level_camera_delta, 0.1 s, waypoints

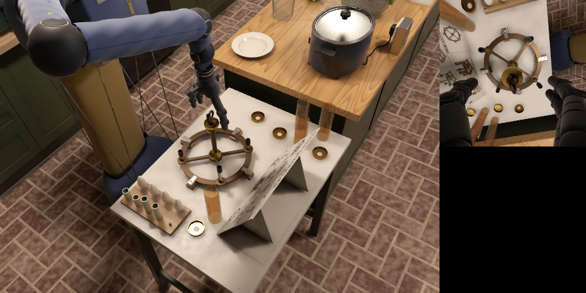R -100 987 987, 1 100 0, -62 0 79, 141, tips 0 -83 177, 15 81 179, -15 82 179. Base. Camera 1255, -5 77 64, 100 7 0

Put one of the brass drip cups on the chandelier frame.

R504491506500500500491t500506500i500495499m500495499 B500501500
